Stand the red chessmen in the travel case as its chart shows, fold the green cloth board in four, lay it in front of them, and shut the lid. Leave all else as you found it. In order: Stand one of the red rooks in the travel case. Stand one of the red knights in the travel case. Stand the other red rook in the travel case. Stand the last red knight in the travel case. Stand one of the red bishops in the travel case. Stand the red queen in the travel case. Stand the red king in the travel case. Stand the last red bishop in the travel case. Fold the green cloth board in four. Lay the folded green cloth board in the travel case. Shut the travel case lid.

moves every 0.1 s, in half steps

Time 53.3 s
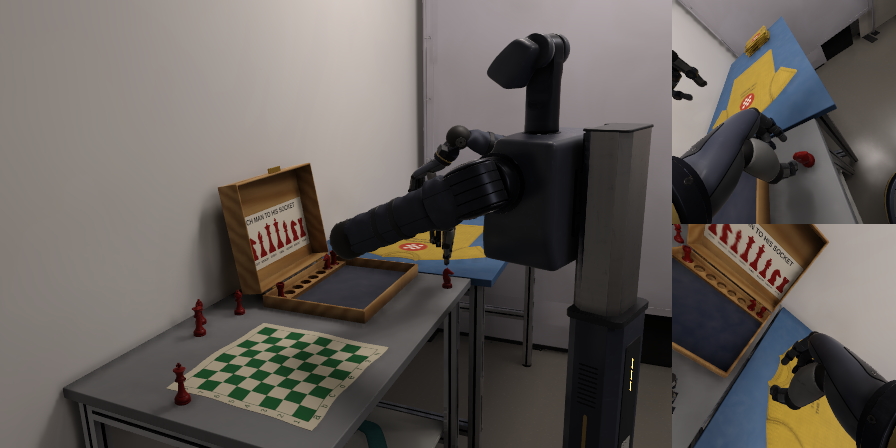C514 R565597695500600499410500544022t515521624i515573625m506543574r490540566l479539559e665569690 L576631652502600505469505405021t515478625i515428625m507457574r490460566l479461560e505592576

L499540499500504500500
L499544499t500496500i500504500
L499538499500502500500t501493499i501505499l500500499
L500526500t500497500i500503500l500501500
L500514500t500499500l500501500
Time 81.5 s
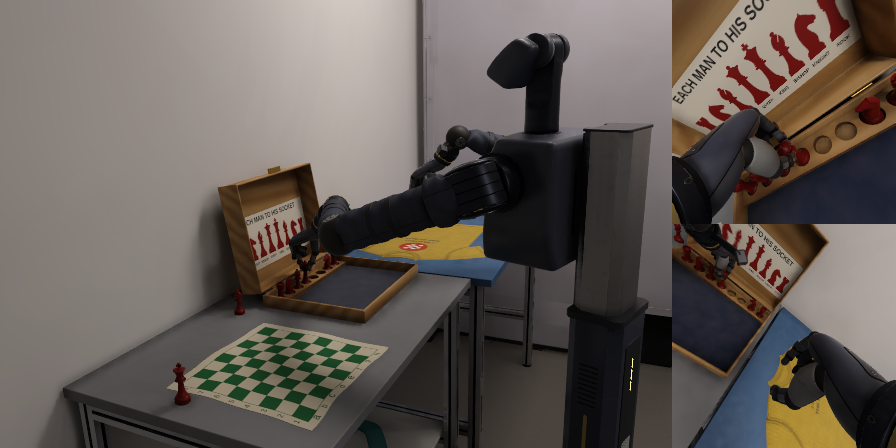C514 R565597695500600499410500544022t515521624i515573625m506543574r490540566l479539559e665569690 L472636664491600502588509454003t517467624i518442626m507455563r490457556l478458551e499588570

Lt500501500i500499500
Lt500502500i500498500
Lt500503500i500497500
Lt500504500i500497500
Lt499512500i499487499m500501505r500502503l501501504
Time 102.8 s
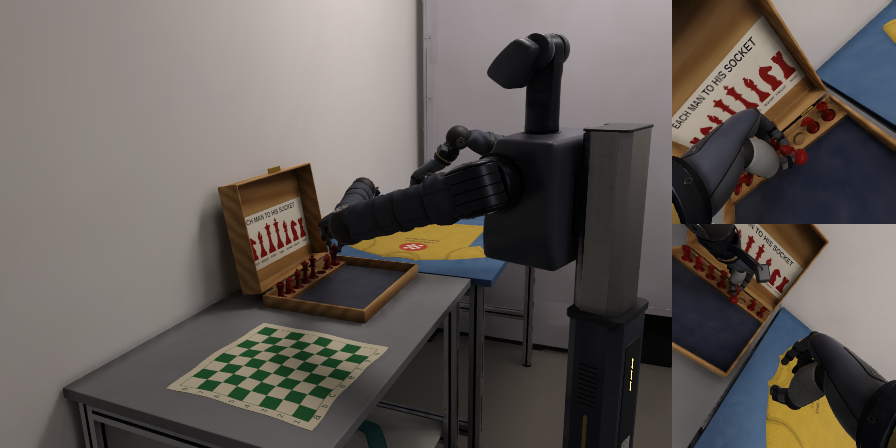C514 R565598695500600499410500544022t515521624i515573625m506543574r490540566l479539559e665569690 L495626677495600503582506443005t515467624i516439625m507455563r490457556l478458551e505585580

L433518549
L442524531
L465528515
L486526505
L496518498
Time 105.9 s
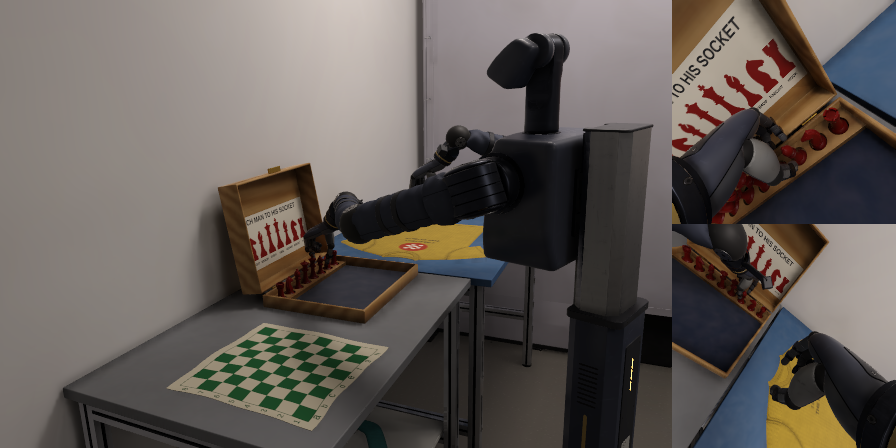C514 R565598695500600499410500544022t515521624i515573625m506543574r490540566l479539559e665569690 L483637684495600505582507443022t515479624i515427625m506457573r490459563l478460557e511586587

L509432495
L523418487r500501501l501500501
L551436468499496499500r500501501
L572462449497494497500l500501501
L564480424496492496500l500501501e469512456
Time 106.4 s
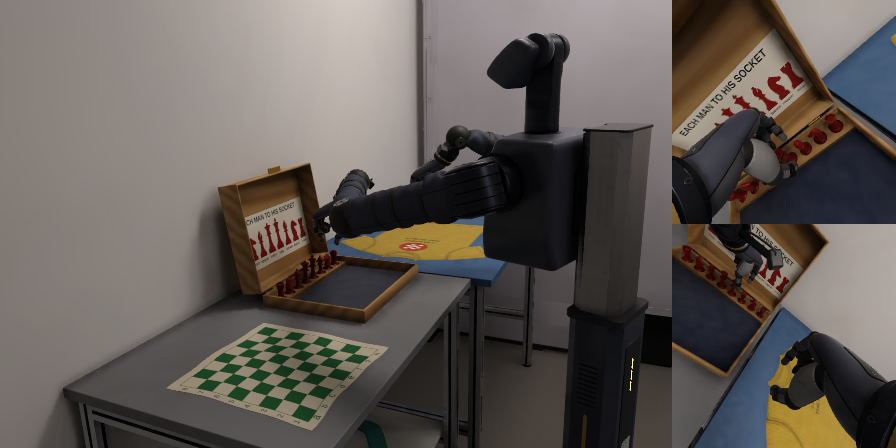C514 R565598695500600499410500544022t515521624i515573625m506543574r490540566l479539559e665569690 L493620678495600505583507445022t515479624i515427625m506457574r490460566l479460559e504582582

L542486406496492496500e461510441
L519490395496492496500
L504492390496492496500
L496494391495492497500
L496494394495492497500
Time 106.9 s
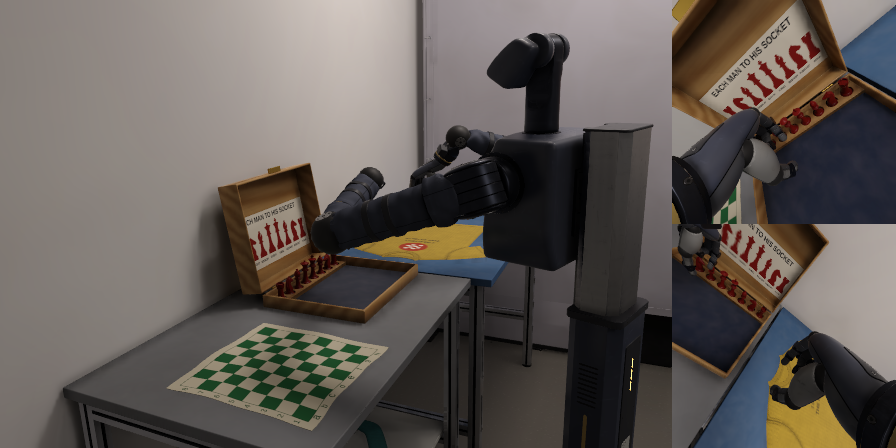C514 R565597695500600499410500544022t515521624i515573625m506543574r490540566l479539559e665569690 L499617653497600503587504451022t515479624i515427625m506457574r490460566l479461560e494585562

L497494404496492496500
L496496415496494496500e480496435
L495496437497496497500
L498498459497496497500
L500500479
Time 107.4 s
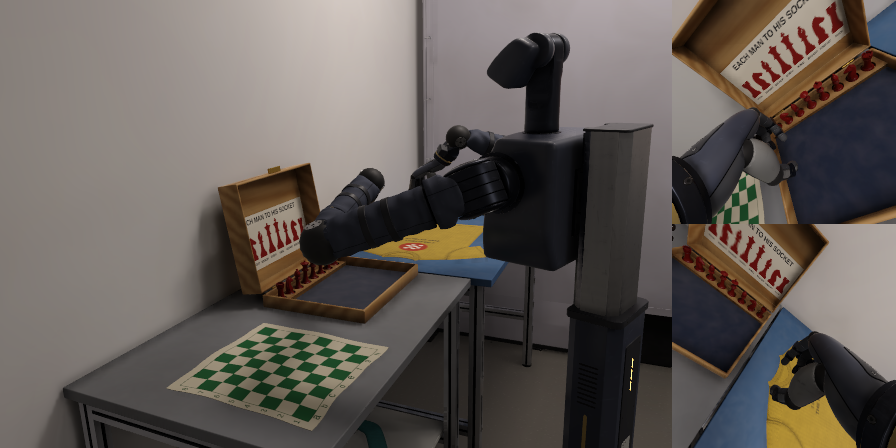C514 R565597695500600499410500544022t515521624i515573625m506543574r490540566l479539559e665569690 L498615630500600501590500456022t515479624i515427625m506457574r490460566l479461560e489585546

hold
hold
hold
B500500501
B501500508
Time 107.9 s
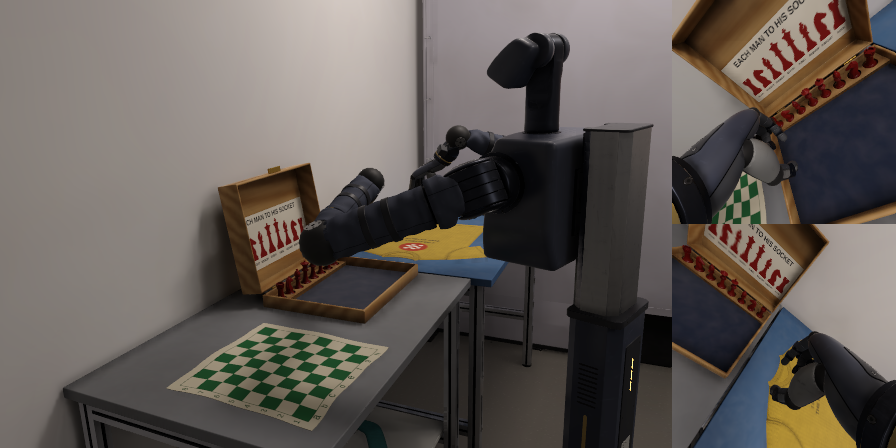C514 R565597695500600499410500544022t515521624i515573625m506543574r490540566l479539559e665569690 L498615629500600500590500457022t515479624i515427625m506457574r490460566l479461560e489585546

B503500521
L499500499 B505500536
R495500497 L495502497500500500500 B506500548
R495500497 B508500558
R497500497501498499500 L499500496 B509501566
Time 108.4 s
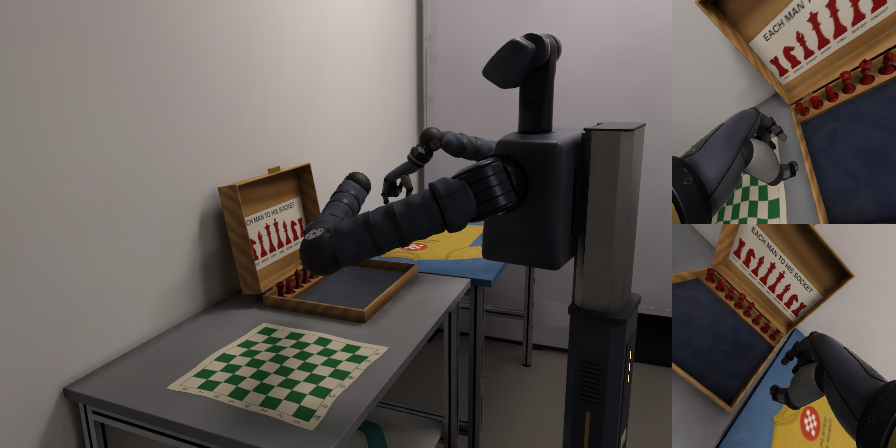C514 R544597687500600499405500531022t515521624i515573625m506543574r490540566l479539559e644569697 L487615613500600500595500470022t515479624i515427625m506457574r490460566l479461560e490585529

B509501571
R499500499500500500500 B509501572
B510501570
R500498500 B509501565
B508500557
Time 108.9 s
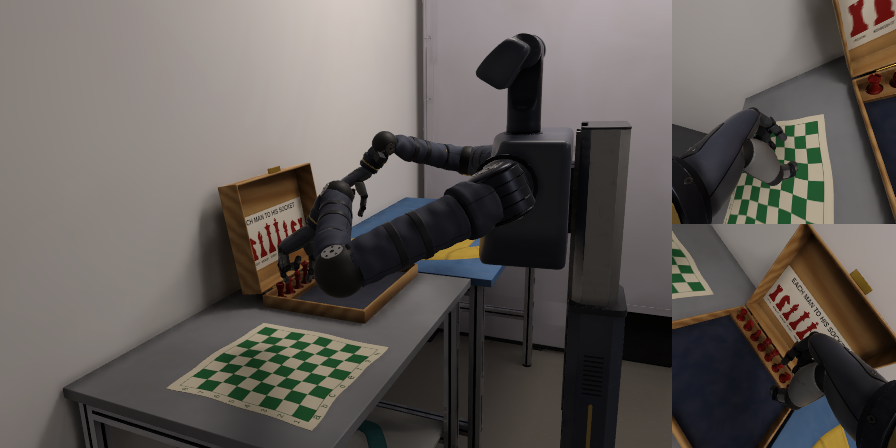C514 R505598664501600500400501502022t515521624i515573625m506543574r490540566l479539559e602569702 L472615576500600500600500498022t515479624i515427625m506457574r490460566l479461560e499585499

B506500546
R504498502 L501498501 B504500534
L503498503 B503500520
hold
R504500504 L501500504
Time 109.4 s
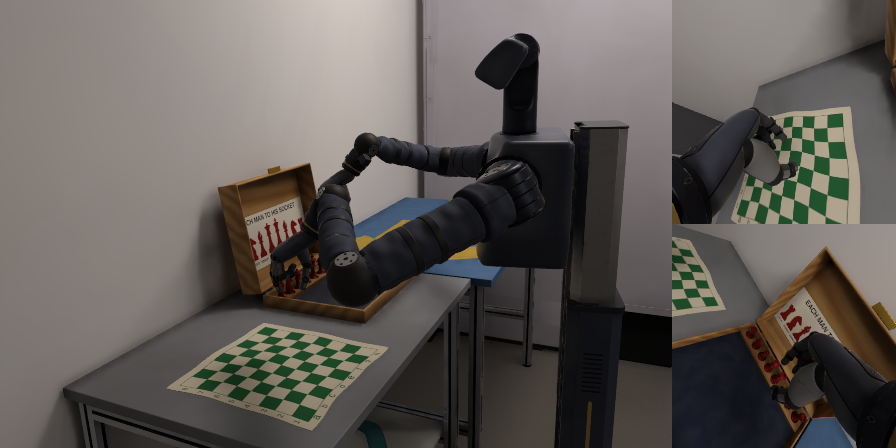C514 R495597655500600500400500493022t515521624i515573625m506543574r490540566l479539559e585569701 L470615565500600500600500507022t515479624i515427625m506457574r490460566l479461560e504585488

hold
hold
R499500499
hold
hold
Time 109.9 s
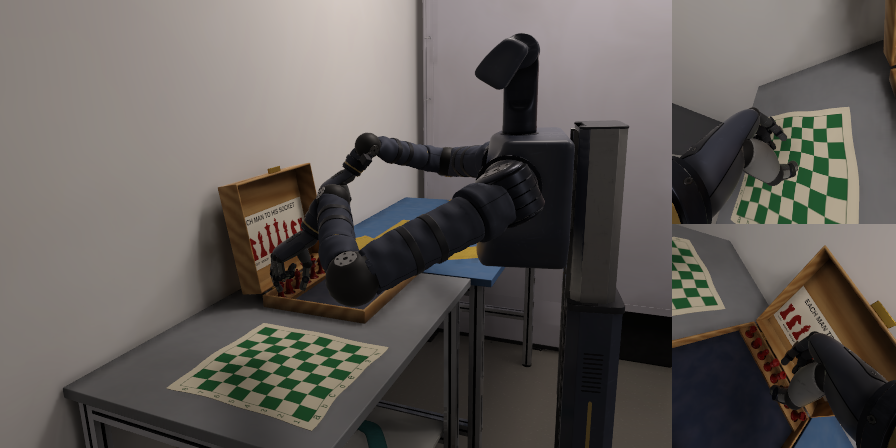C514 R496597655500600500400500493022t515521624i515573625m506543574r490540566l479539559e585569701 L470615565500600500600500507022t515479624i515427625m506457574r490460566l479461560e504585488

hold
hold
Lt500502501i500497501m500500503r500500501
Lt500511502i501490502m500500515r500503508l501501503
Lt500523501i501480501m498483538r499495533l501501520
Lt500527499i503476499m497451547r496467552l498482543
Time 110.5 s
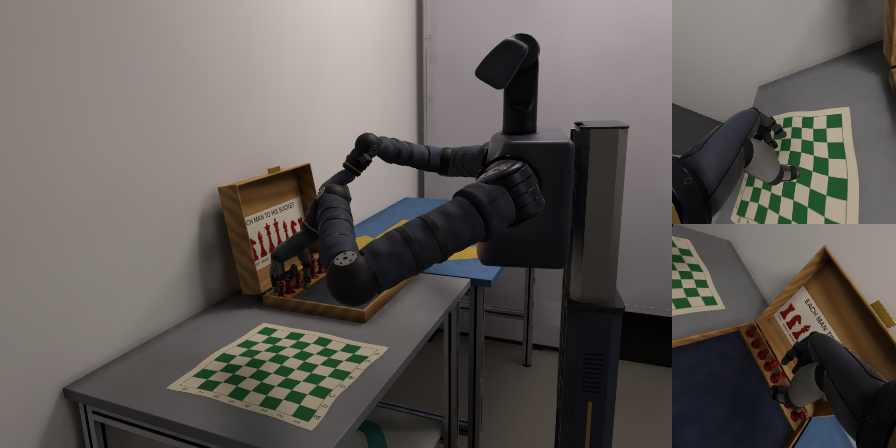C514 R496597656500600500400500493022t515521624i515573625m506543574r490540566l479539559e585569701 L470615565500600500600500507039t515490626i516416627m506456593r489463579l480463566e504585488

Lt500522497i505479497m498440533r499433544l491448542
Li504488497m500456511r498439520l491437521
Lm501479500r499470502l495458501
Li501498499r500489498l500481493
Ll501493496
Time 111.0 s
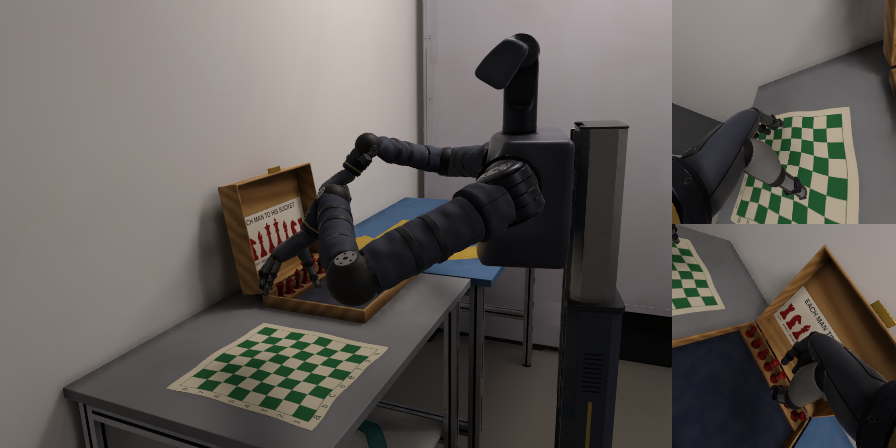C514 R496597656500600500400500493022t515521624i515573625m506543574r490540566l479539559e585569701 L470615565500600500600500507096t515512623i521399626m504394626r488397622l471401605e504585488

Rt500498501i500503501m500500503
Rt500489502i501511502m499502517r500498509l500500502
Rt500477501i500524500m498521540r499507535l501499521
Rt500475499i503524499m498545546r496539553l498516543
Rt500478497i505519497m499554532r498558544l493551543
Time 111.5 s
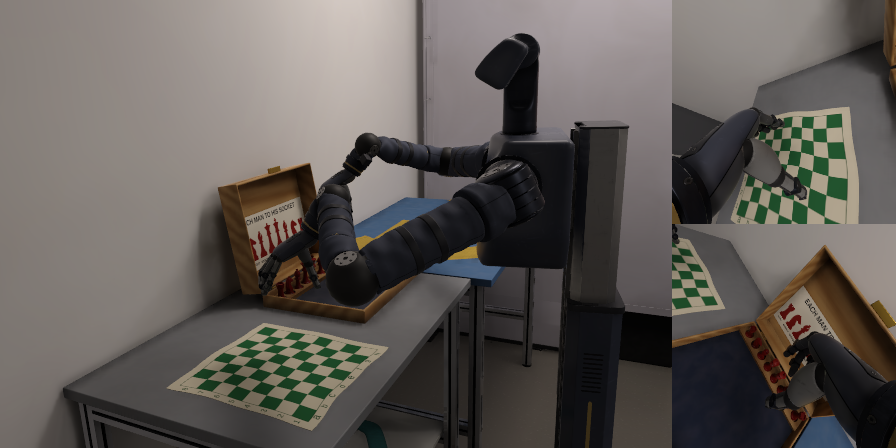C514 R496597656500600500400500493052t515505626i516591627m505552605r489541591l480537573e585569701 L470615565500600500600500507096t515512623i521399626m504394626r488393622l472399604e504585488

Ri505510498m500539511r499552519l491559523
Rm500521500r500532501l495546499
Rm500510499r500515498l500518494
Rl501508496
Rt500502501i500498501m500497500r500499499l500498501 Lt500498501i500499500m500503500r500502500l500503502
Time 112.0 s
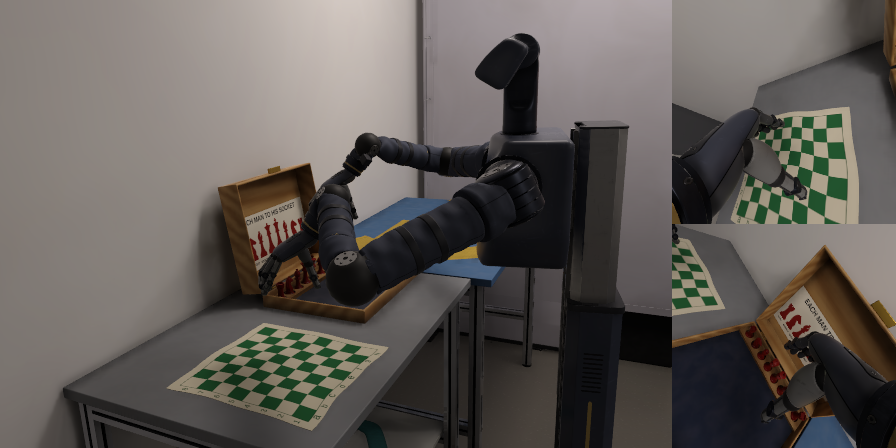C514 R496597656500600500400500493096t515488623i521605624m504605625r487606622l473599605e585569701 L470615565500600500600500507096t515512623i521399626m504394626r488393622l472399604e504585488

R498506486500504500500t500510501i500489501m500488500r500489500l500489504 L496504490500504500500t500490502i500508500m500511500r500511500l500510505
R493516466500508500500t500511501i500489501r500489500l500490504 L490508477500508500500t500489501i500509500m500511500r500512500l500510505
R489526440500512500500t500513501i500488500m500488500r500489500l500488502 L483514459500512500500t500487500i500509499m500511499r500511500l500509503
R486536418501516501500i500490500m500488500r500489500l499497500 L479520446501516501500t501492500i500509499m500511500r500511500l500511501
R484542407501518501500i500489500m500488500r500489500 L475524436501520501500i500511500m500512500r500512500l500504500
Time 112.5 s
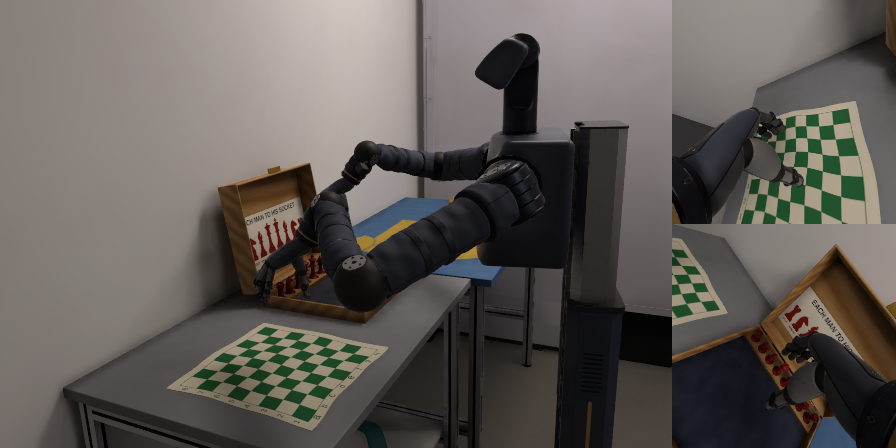C514 R494603644500600500400500502070t515504626i521589626m504588625r487590622l473584610e577573697 L467618558500600500600500498071t515496626i521411625m504409625r488409622l473414610e508585479

R481542404500520500500t500503498i500490500m500495500r500490500l500498499 L473524433500522500500t500496498i500506500m500512500r500511500l500501499
R481542404500520500500t500507499i500496500m500495500r500495500 L471524432500524500500t500491500i500505500m500505500r500505500l500501499
R483544406501520501500t500510500i500497500r500497500e423530437 L470526430501524501500t500499500i500501500m500501500r500503500l500503500
R484544404501520501500t500502500i500497500e425528430 L472526429501522501500t500494500i500506500m500502500
R484544404501522501500t500501500i500499500e428530422 L472526429501522501500i500502500m500502500
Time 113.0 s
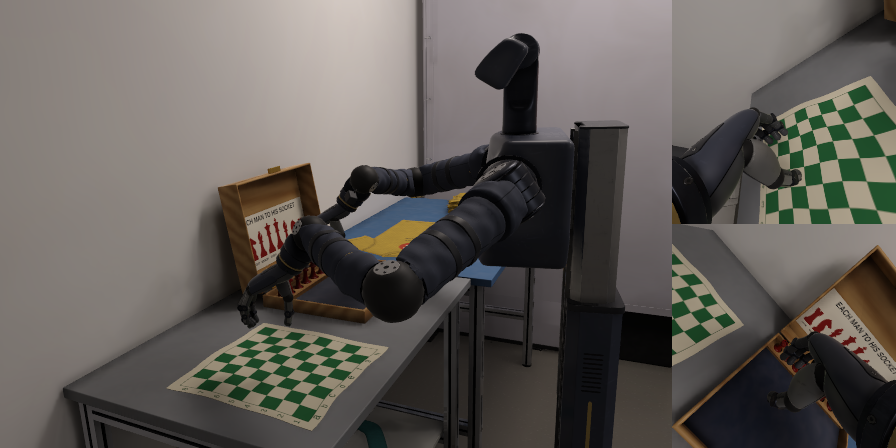C514 R490614620499600500402499519053t515512625i521580626m504580626r487581622l473582609e556581681 L460624541499600500598501478058t515492625i521419625m504418625r488419622l472418609e520581460

R484544404501522501500t500502500i500498500m500499500e434532414 L472526429501524501500
R483544406500520500500t500510499i500496499m500497499e441530410 L472526429501524501500t500497500i500501500m500501500
R483544406500520500500t500501500i501500500m500500499 L471528432501522501500i500499500
R483542406501520501500t500500499i500502500m500501500 L473530436500520500500
R484544407501520501500t500497500 L476534443500518500500i500499500
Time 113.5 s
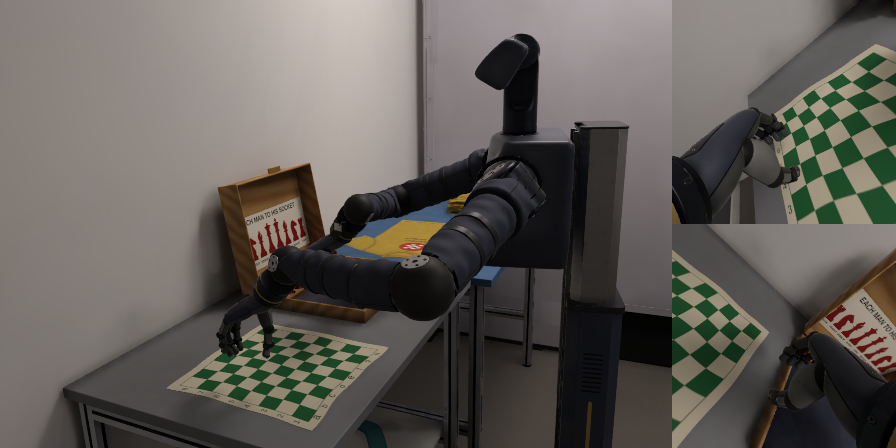C514 R485627591499600501408499540049t515515624i521578625m504579625r487580622l473582609e540590655 L451633520499600501590502456050t515486624i521421625m504421625r488420622l472418609e529576450

R487548410501518501500 L483540454500512500500
R487552426499514501500e485520417 L486544467500506500500
R490560444499508501500e492510443 L491544478
R493560468e495502467 L496540490
R498556486e499506484 L498534494
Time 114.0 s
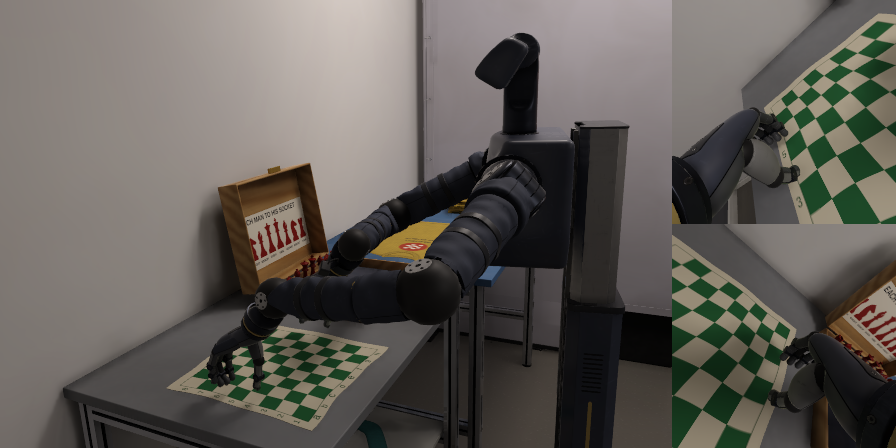C514 R482642573499600501413498550051t515514624i521579625m504579625r487580622l473582609e536594635 L448644511499600501587501451050t515486624i521421625m504421625r488420622l472418609e530578450

R500542497e503510495 L499528499
R501530499 L501522501
R500516500 L501512501
hold
hold
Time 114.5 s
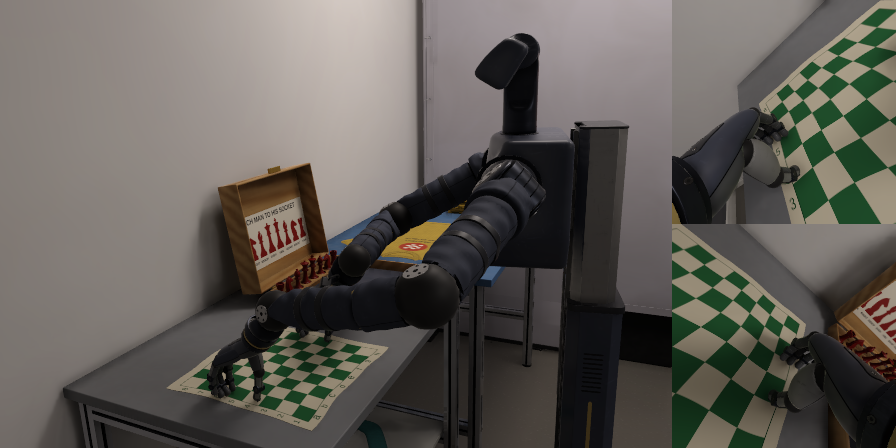C514 R482649573498600501413498550051t515514624i521579625m504579625r487580622l473582609e537596634 L448649511499600501587501451050t515486624i521421625m504421625r488420622l472418609e530580451

R501500501
R501502501 L500502500
R500506500 L500506500
R500510500 L500508500
R500512500t500501500 L500510500500502500500
L500512500m500499500
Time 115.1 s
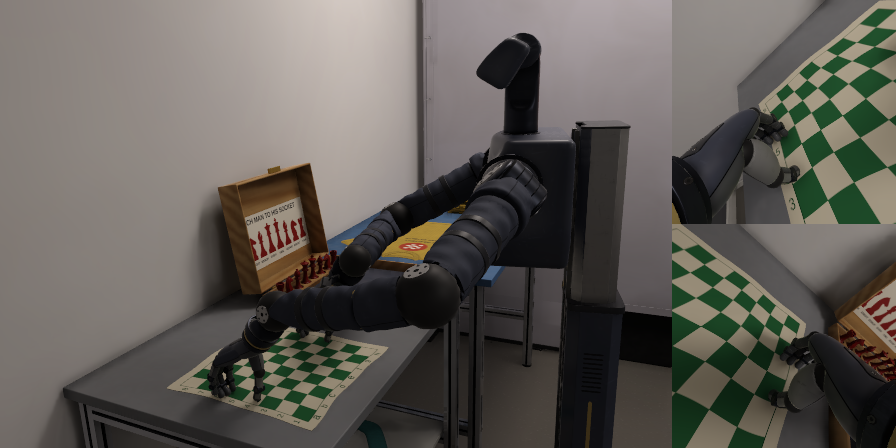C514 R482649573498600500413498550050t515514624i521579625m504579625r487580622l473582609e537596634 L448649511498600501587502450050t515486624i521421625m504421625r488420622l472418609e530580451

R499510501t500500501 L499512499500500500500
hold
Rt500502501i500497500m500498500r500497500l500497500 Lt500497500i500503500m500502500r500503500l500502500
Rt501506500r500493500l500494500 Lt500494500r500506500l500506500
R500510503t501514498i500493499m500496499 Lt501485498i500507499m500504499r500506500
Rt502520496i500491498m500495499r500495500l500496500 Lt501478496i500510498m500505499r500505500l500504500
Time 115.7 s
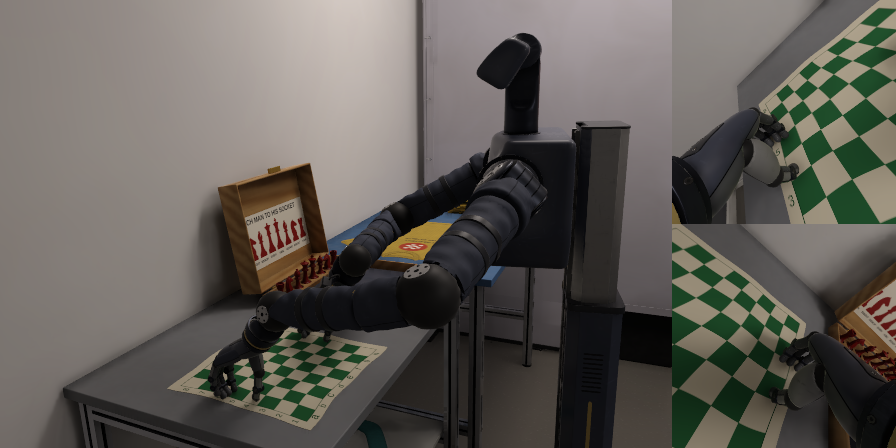C514 R482649573499600500413499549043t515518624i521575625m504577625r487575622l473577609e537597634 L448649511499600501587502450044t515483624i521424625m504423625r488425622l472423609e530580451

R497508503t501518496i500491498m500494499r500496500l500496500 Lt502480496i500510498m500506499r500504500l500503500
R497508500t501511498i500493500m500495500r500495500l500495500 L500512500t501488498i500507499m500506500r500505500l500505500
Rt500502500i500497500r500495500l500495500 Lt499513503i500495501m500499501r500499500l500499500
R503508500t499496502i500499501m500498501r500495500l500495500 Li500492502m500497502r500497500
R499500499500500500500t499496502m500498501r500496500l500496500 L499500499500500500500i500491502m500496502
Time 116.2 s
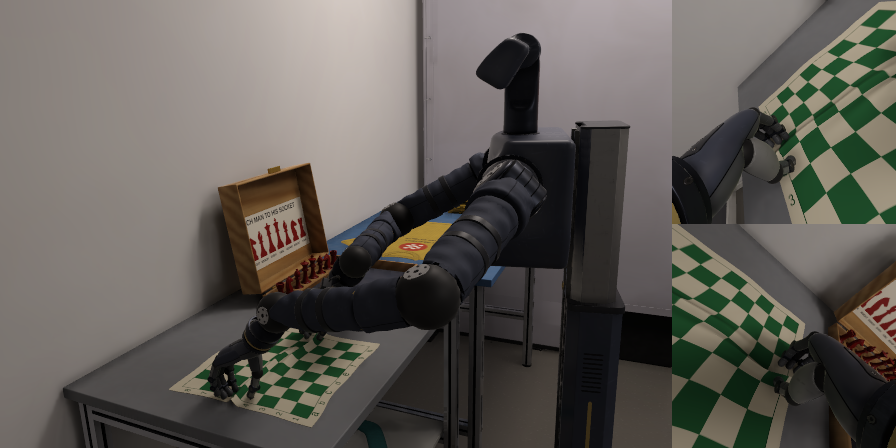C514 R482650573498600501413497550020t516533622i521566624m504570624r487567622l472569609e538597634 L448650511498600501587503450031t515473623i521427625m504427625r488427622l472425609e530580451

Rm500498500r500497500l500497500 L497502500t499512502i500495502m500497502
Rt500500501i500498500m500497500r500497500l500497500 Lt499509501i500499500
Rt500501500 Lt499507501i500502500
Rt500502500i500498500m500498500r500498500l500498500 Lt499506501m499500500
Rt499490502i500506501m500503501r500508500l500507500 Li500502500
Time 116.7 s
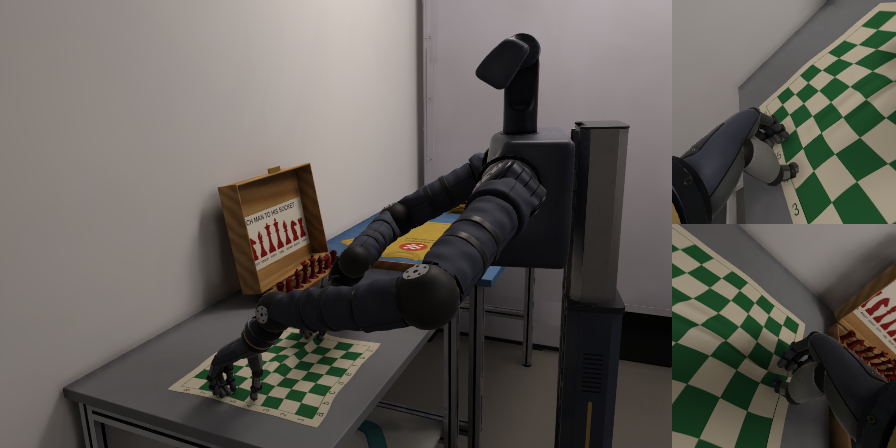C514 R481650573498600501413498550018t516533623i521564625m504567625r487563622l472565609e537597634 L447649512497600502587503450041t515481625i521426626m504426626r488426622l472424609e530580451

Rt499484502i500509501m500507501r500511500l500511500 Lm500500499
R500504500t499488502i500503501m500501501r500504500l500504500 L501508499t500504500l500499500
R501508501t499492501m500498500 Lt500503500
R501510501t500502500i500498500m500499500r500494500l500494500 L501510499
Rt500509499i500497499m500499499r500495500l500495500 Lt500502500
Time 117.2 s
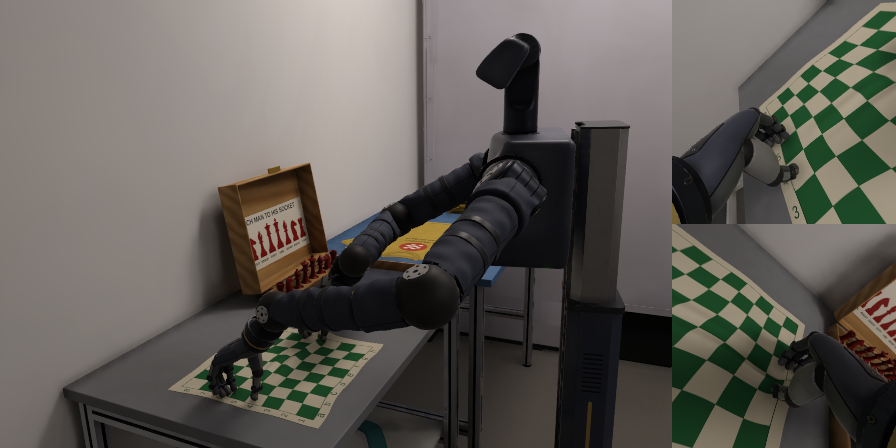C514 R481649573498600500413498550029t516525624i521569626m504569625r487567622l472569609e537597634 L447649512497600501587503450041t514482624i521426626m504426625r488426622l472423609e530580451

R500512500t501515497i500494498m500498499 L500512497t501500500i500502500r500504500l500504500
Rt501520494i500491497m500495498 Lt501493499i500505499m500502500r500506500l500507500
Rt501517495i500492498m500495499r500499500l501499500 Lt501485497i500508498m500504499
Rr500498500l501498500 Lt502478495i500511497m500506498r500503500
R500508500t500502500l500498500 Lt501485497i500506499m500504499r500502500l500502500
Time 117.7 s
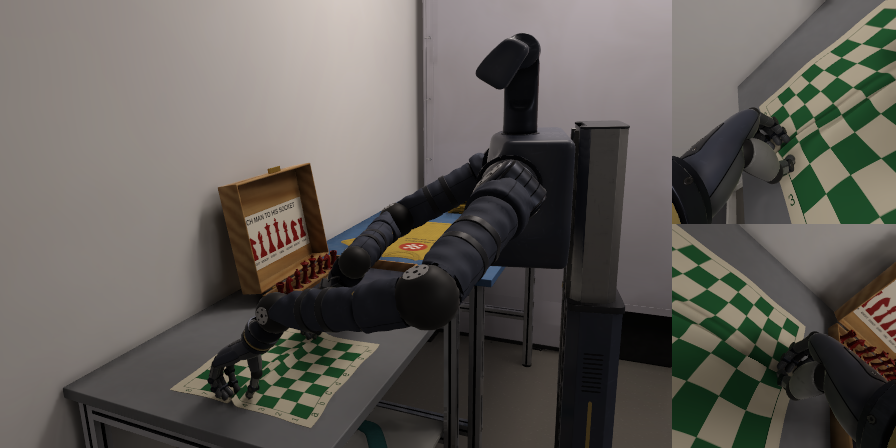C514 R481650573497600501413497550000t517547619i521559623m504563623r487564622l473566609e538597634 L447650512498600501587503450017t516466621i521437623m504431623r488432622l472430609e530580451

Rt500497502i500500501r500497500l500497500 L500508500t500496500r500503500l500503500
R501510499t499494503i500502502r500497500l500497500 L501508499t499514504i500491502m500497502r500498500l500497500
Rt499493503i500503502m500501502 L501510499i500489502m500496502r500495500l501495500
R499502501500500500500r500498500l500498500 L497502500500500500500t499513503i500488502m500496502
R497502500i500502501m500500501r500498500l500498500 Lt499512502
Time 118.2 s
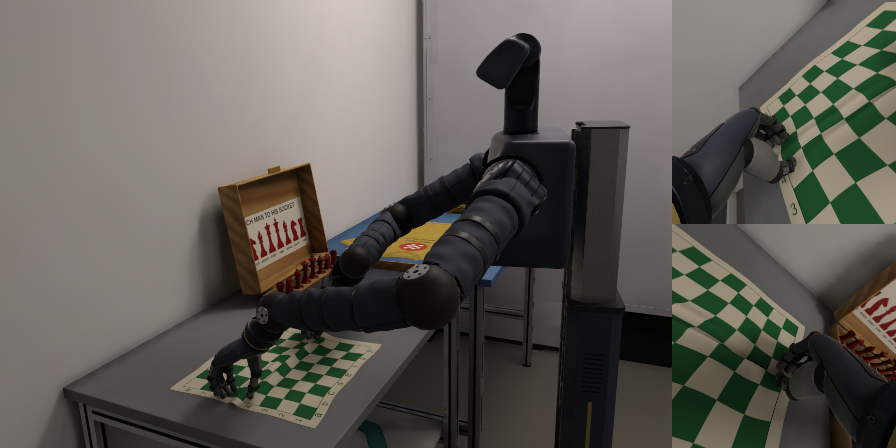C514 R481650573497600501413497550005t516541622i520560624m504563624r487560622l472562609e538597634 L447649512497600502587504450032t515474624i521426626m504428626r488429622l473427609e530581451

Rt500497501 L499506499t499510501i500499500l500499500
Rt500498501 Lt499509501i500503500m500501500
hold
Rt500497501
Rt500496502r500499500l500499500 Li500501500
R500504500t500495502 Lt500505501i500499500m500499500r500499500l500499500
R500506500t499494502i500502501r500501500l500501500
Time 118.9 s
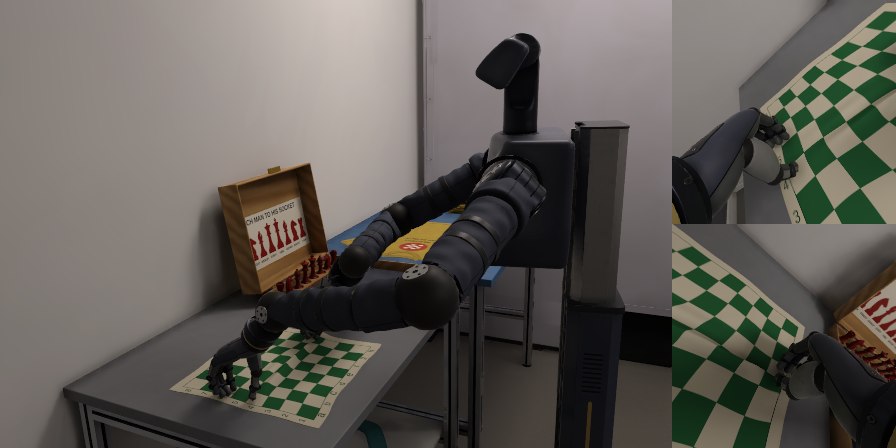C514 R481650573497600501413497550005t516541622i520560624m504562625r487558622l472560609e538597634 L447649512497600502587504450037t515480625i521428626m504428626r488428622l473426609e530580451

R500510500t499491502r500503500l500504500 L501512499l500499500
Rt499490502i501502501r500505500l500505500 Lt500504500
Rt499493503i501500501m500498501r500501500l500501500 Lt500501500i500501500m500501500r500503500l500503500
R500512500t500497501m500501500r500497500l500496500 Lt501494499i500504499m500502499r500507500l500507500
Rt500503500i500498499m500499500 L500514497t501487498i500507499m500504499
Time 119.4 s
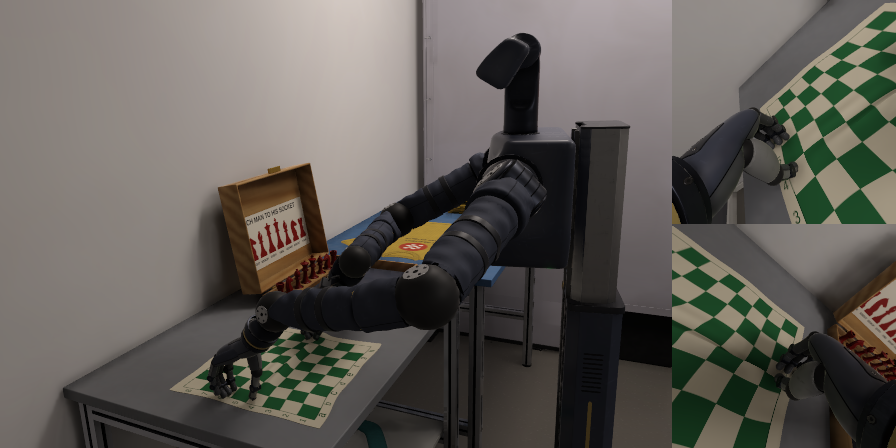C514 R481650573496600501413496550006t516540623i521559625m504562625r487561622l472563609e538597634 L447649512497600502587504450036t515480624i521429625m504429625r488430622l473428609e530581451

Rt500506498i500496498m500498499r500496500l500496500 L500514497t502481496i500509498m500505498
Rt500504499i500497499m500498500 Lm500504499
R499510501t500501500 Lt500507502i500496501m500498501r500496500l500496500
Rt500501500 Lt499510503i500497502m500500502r500498500l500498500
Rt501508497i499495498m500498499 L501510499t499505502i500497501m500498501r500503500l500503500
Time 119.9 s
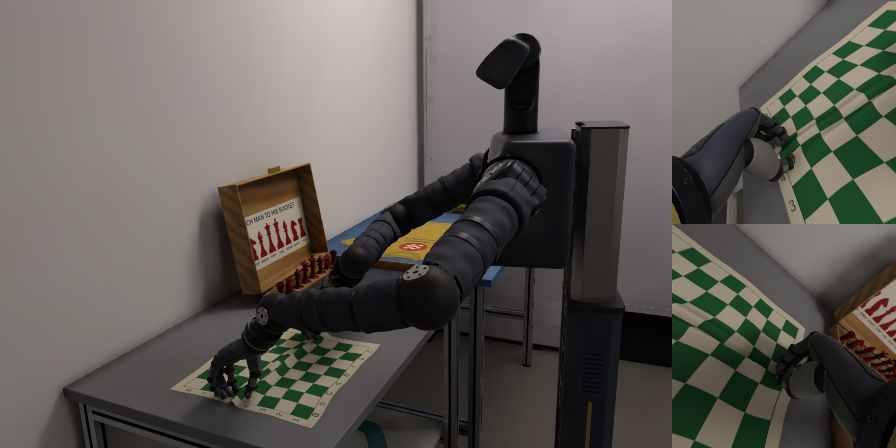C514 R481650573496600501413497550000t516544622i521557624m504560624r487557622l472559609e538597634 L447650512496600502587504450020t516468623i521433625m504432625r488432622l472430609e530581451

Rt501511496i499493498m500497499r500499500l500499500 L501514499t500497500i500503500m500501500r500505500l500505500
Lt500496499i500504499m500502499r500505500l500505500
R500510500 Lt500495499i500504499
Rt502509496i500493498m500498500r500499500l500499500 Lt501490497i500506498m500504499
Rt502510496 Lt501488496i500507498m500504499l500501500
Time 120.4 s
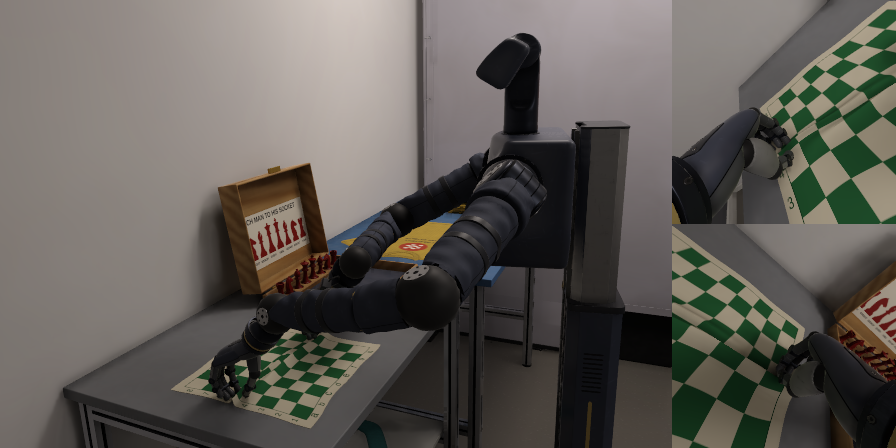C514 R481650573496600501413496550000t515547621i521555624m504556623r487556622l472557609e538597634 L447650512496600502587504450007t516460621i521439623m504436624r488438622l472436609e530581451

Ri500492498r500499500 Lt501489496i500506498r500501500
Rr500499500l501499500 Lt501493498i500505499m500503500r500502500l500502500
Ri499492497m500498499r500498500 L500512497t501494498
R499510499t503511496l500498500 Li500505499r500502500l500502500
Rl500499500 L501514499t501493497i500505499m500502500
Rt503511495 Lr500502500l500501500
R500510500i500491497m500498500 Li500506499m500502500l500501500
Rt503511495l500499500 Lt501492497l500501500
